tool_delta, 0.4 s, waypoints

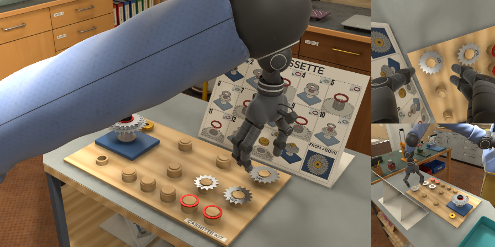R 196 603 914, -1 100 0, -85 -1 -53, 85, tips 0 -54 177, 15 53 179, -15 53 178. Base. Camera 691, 0 49 87, 100 -1 0

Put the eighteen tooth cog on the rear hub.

R510493520501501500499t500500500i500500500m500500500 B500500500
